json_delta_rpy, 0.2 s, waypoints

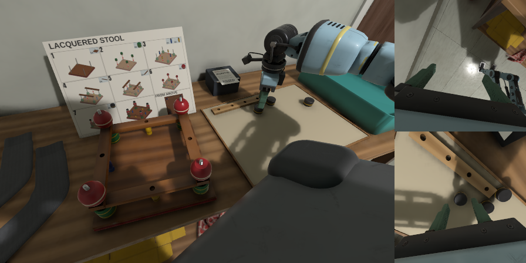R 457 -569 66, 0 0 -100, 55 -83 0, 52. L 303 548 156, 0 0 -100, 0 -100 0, 110. Base. Head -39 47. Camera 190 -50 468, 53 -43 -73, -63 -78 0

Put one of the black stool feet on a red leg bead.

{"right": {"position": {"x": 1.4, "y": -0.3, "z": -23.9}, "rotation": {"roll": 0.0, "pitch": -0.1, "yaw": -0.1}}, "left": {"position": {"x": 0.1, "y": 0.0, "z": -0.1}}, "base": {"forward": -0.1, "left": -0.1, "turn_left": 0.0}, "head": {"pan": 0.1, "tilt": 0.0}}
